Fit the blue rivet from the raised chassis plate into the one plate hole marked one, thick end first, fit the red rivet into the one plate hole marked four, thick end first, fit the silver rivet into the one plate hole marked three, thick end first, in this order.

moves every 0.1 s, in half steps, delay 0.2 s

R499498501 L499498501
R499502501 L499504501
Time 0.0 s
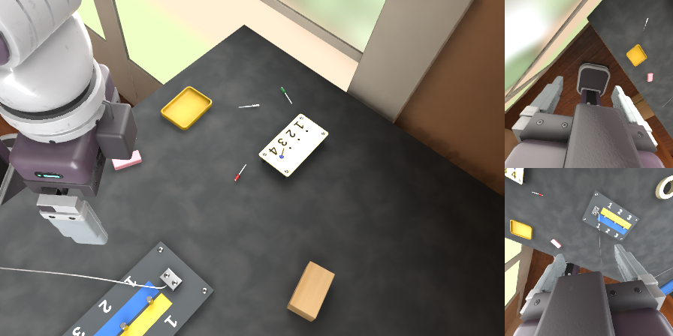C561 R467594297500600500496500400094e420489319 L470586419499600500496500400094e421479428

R499516501e500518500 L499516501e500518500
R499532501e500536500 L499532501e500536500
R499542501e500544500 L497544500e503544500
R499546501e504546499 L497548500e504544499
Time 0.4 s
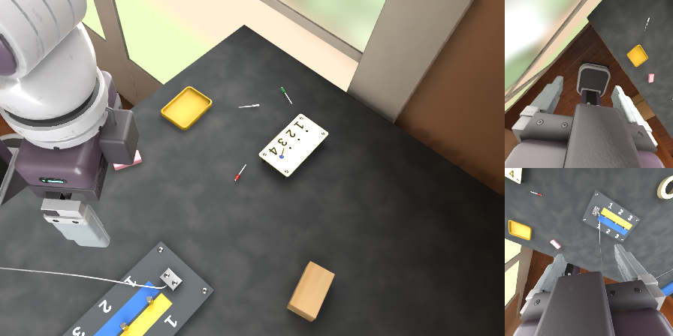C561 R467598297500600500496500400094e420493319 L470590419499600500496500400094e421483428

R499544501e504544499 L497544503e503544500
R499540501e500542500 L497540503e501542501
R496538501e500540500 L499538501e500542500
R496532501e499538501 L499534501e499540501
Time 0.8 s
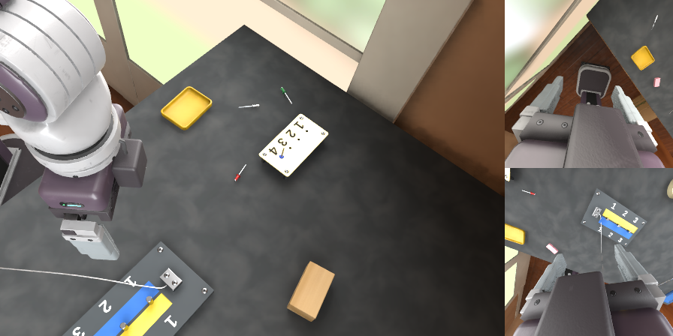C561 R467609297500600500496500400094e421503319 L470601419499600500496500400094e422493427

R499522501e496532501 L499522501e496530501
hold
hold
hold
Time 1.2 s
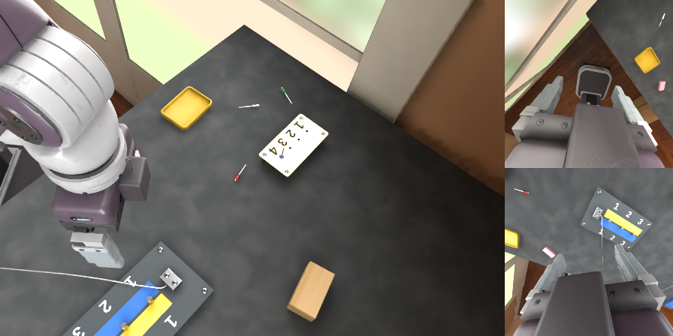C561 R467614297500600500496500400094e420509319 L470606419499600500496500400094e421499428

hold
hold
R505506511496504501500
R516512523490508501500
R529514539482514501500
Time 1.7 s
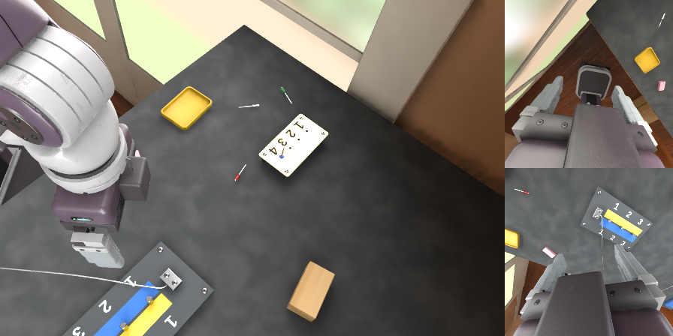C561 R467614298500600499495499400094e421510320 L470606419499600500496500400094e421499428

R540512553475520499487
R552510566469524494500
R560510578466528485460
R566510584465530472472
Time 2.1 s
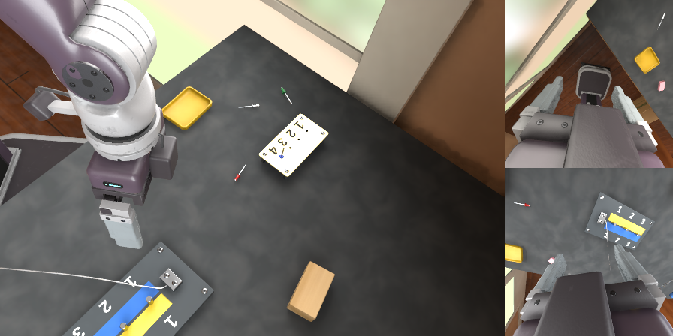C561 R475617307498599484483484403082e428514331 L470606418499600500496500400094e421499428

R567512585467528462471
R569516586471524453500
R572520586479520446493
R569524584490516440500
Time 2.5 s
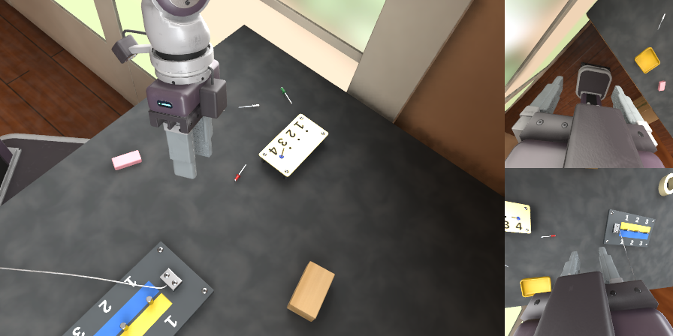C561 R491620325513590458457467416025e432523349 L470606419499600500496500400094e421499428

R563524575497510439500
R555524561504506446500
R547524543508502456500
R536520523508500470500
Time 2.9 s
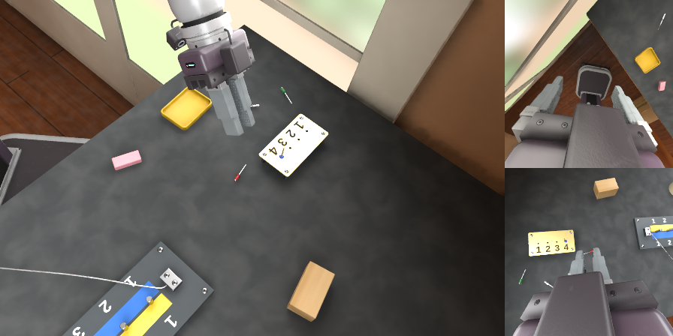C561 R506626343543574448437484424018e432536361 L470606419499600500496500400094e421499428

R524516508505498485500
R510510499502498493500
R500502497
hold
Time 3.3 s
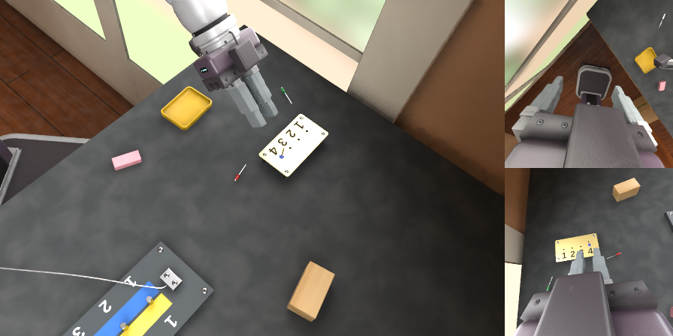C561 R513630348556567451435499424018e432544362 L470606419499600500496500400094e421499428

hold
hold
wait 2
R497496497
hold
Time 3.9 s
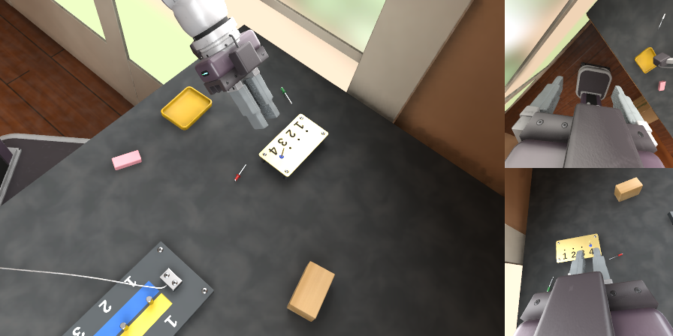C561 R513630347556567451435499424018e432544362 L470606419499600500496500400094e421499428

hold
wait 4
R503506494
R510514487
R519522479
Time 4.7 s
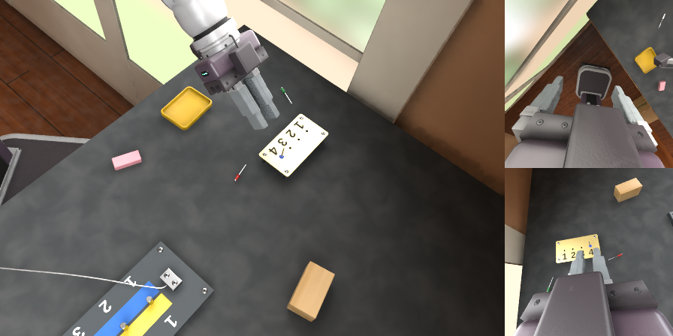C561 R513630347556567451435499424018e433544362 L470606419499600500496500400094e421499428

R525528477501500499495
R525528477
R522524479500500500497
R516516485
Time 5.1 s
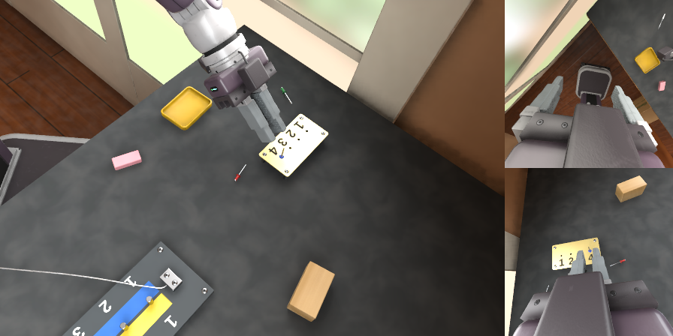C561 R518636342556567451434500425013e436551359 L470606419499600500496500400094e421499428

R509510489
R504502496500498497500
R500498500
L497498500
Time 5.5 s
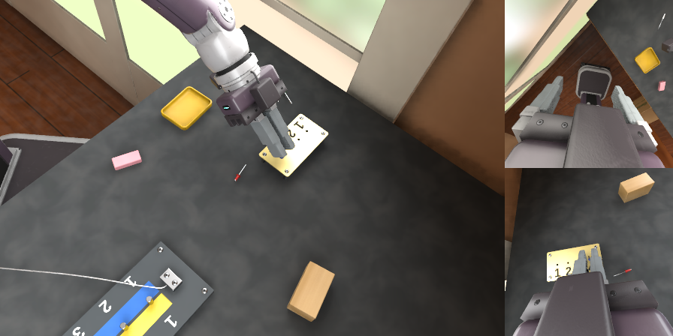C561 R522640339556567451434499425010e438555358 L470606419499600500496500400094e421499428

hold
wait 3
R499496501
hold
R497498500
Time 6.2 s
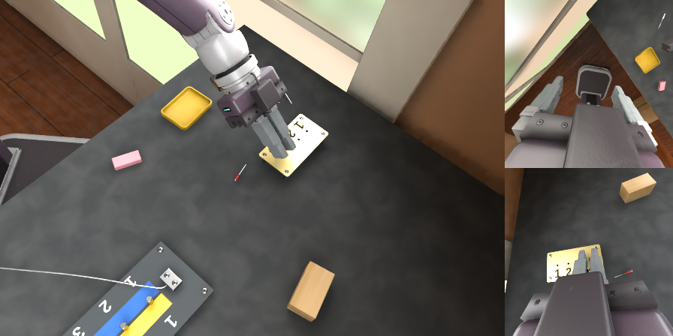C561 R522640339557567451435500424010e438555358 L470606419499600500496500400094e421499428

hold
hold
R497498500500500500490
hold
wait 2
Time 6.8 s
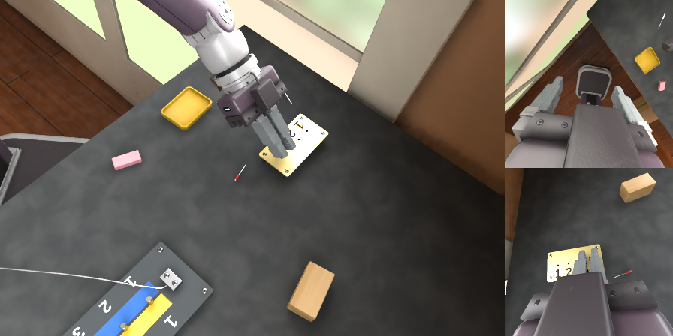C561 R522640339556567451435500424001e438555358 L470606419499600500496500400094e421499428

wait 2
R499492501
R499486501
R499480501
R499478501
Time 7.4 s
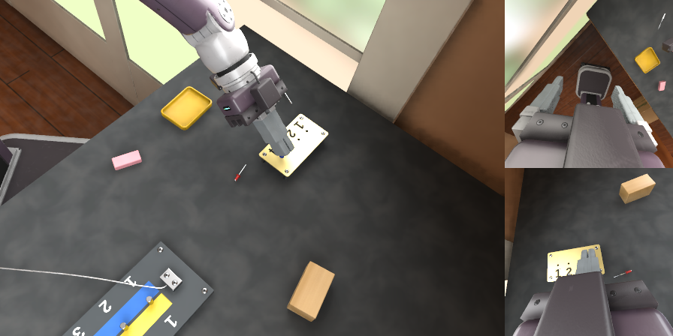C561 R522639339556567451435500424001e437554358 L470606419499600500496500400094e421499428

R499482501
R499486501
R508486512
R519484526
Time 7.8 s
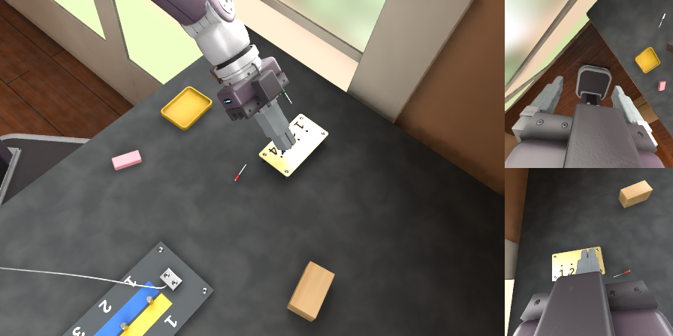C561 R522635340557567451435500424001e437551358 L470606419499600500496500400094e421499428

R530488537
R536494543
R532500542
R525502535
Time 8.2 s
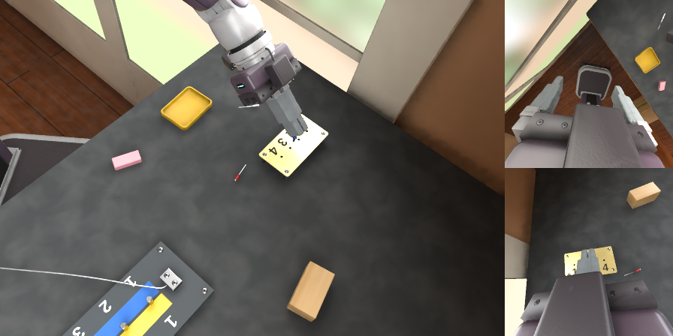C561 R528633347556567451435500424001e440555362 L470606419499600500496500400094e421499428

R518506524
R510508513
R503504506
hold
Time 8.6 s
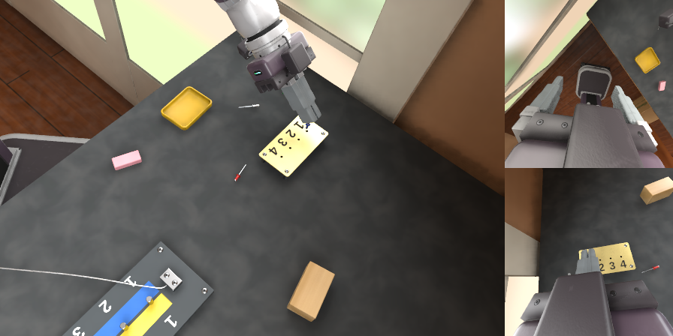C561 R533635353556567451435500424001e442562365 L470606419499600500496500400094e421499428

hold
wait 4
R499502499
R499504499
R497504497
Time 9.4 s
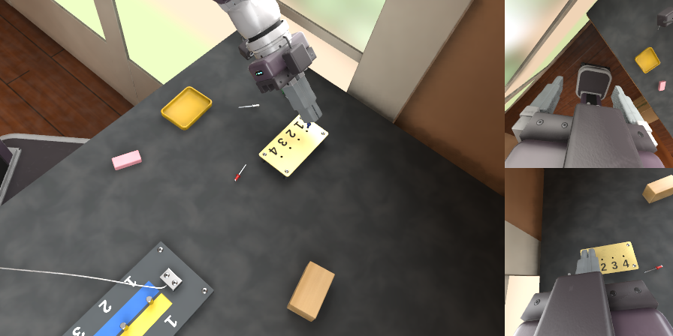C561 R533635353557567451435500424001e442563365 L470606419499600500496500400094e421499428

R497504497
hold
R497500500
R497502500
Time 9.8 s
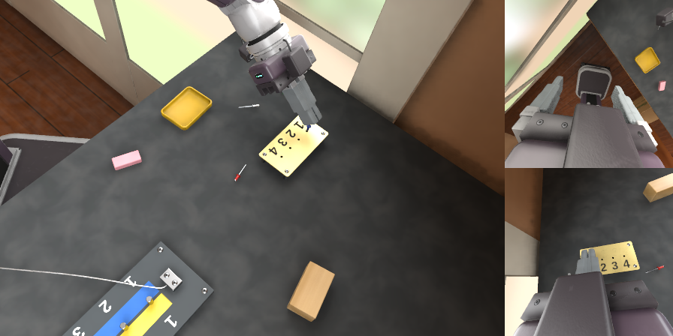C561 R533636353556567451435500424001e442564365 L470606419499600500496500400094e421499428

R497502500
R497502500
hold
hold
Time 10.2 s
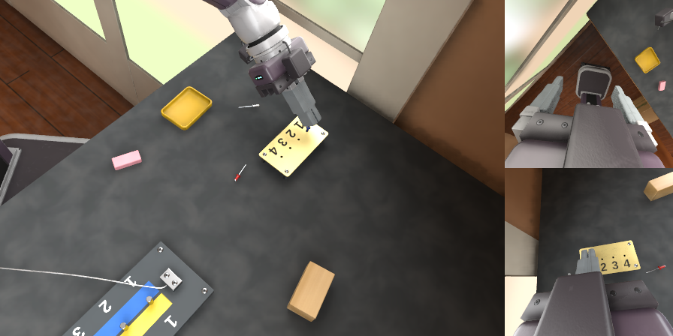C561 R533637353556567451435500424001e442565365 L470606419499600500496500400094e421499428

hold
R497504500
R497508500
R499508499
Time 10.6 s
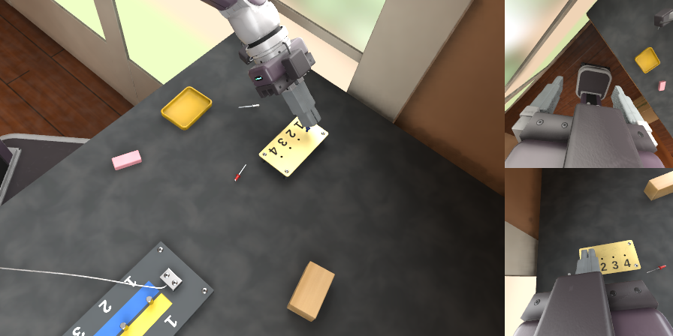C561 R533638353556567451435500424001e442566365 L470606419499600500496500400094e421499428

R499506499
hold
hold
R497498500500500500510
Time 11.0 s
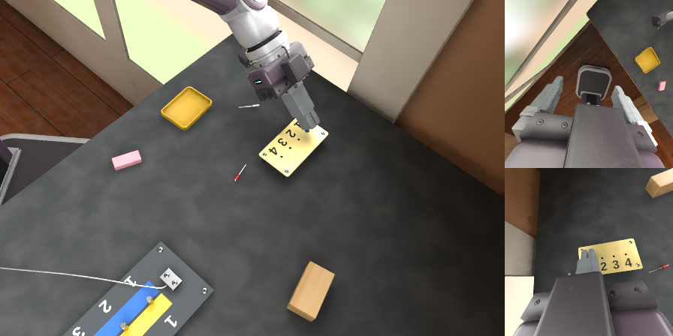C561 R533640353556567451435500424001e442568365 L470606419499600500496500400094e421499428

R497498500500500500508
hold
hold
hold
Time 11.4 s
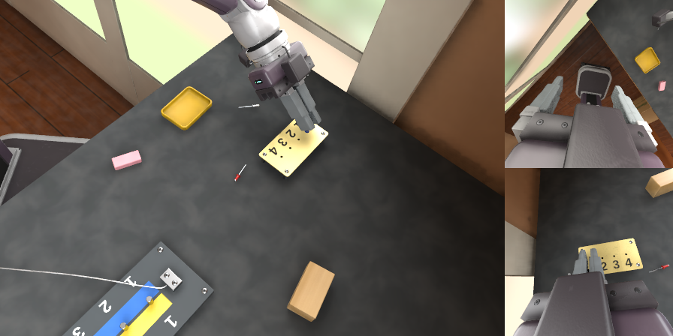C561 R533640353556567451435500424008e442568365 L470606419499600500496500400094e421499428

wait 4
R496498498
hold
hold
hold
R487488504503502500500
R473478506506508500500
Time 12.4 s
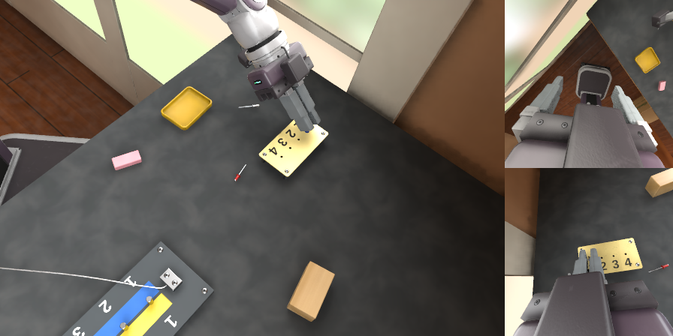C561 R533640353556567451435500424008e442568365 L470606419499600500496500400094e421499428

R459474500515520505500
R451478489525534509505
R448488472534548512500
R450500459541556514511
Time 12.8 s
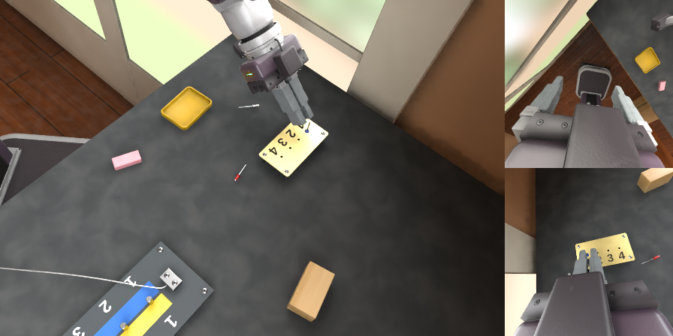C561 R527636354550572452427505432008e441557365 L470606419499600500496500400094e421499428

R450504454542562512500
R450508451544564511511
R452510452544564511500
R452512452542562509500
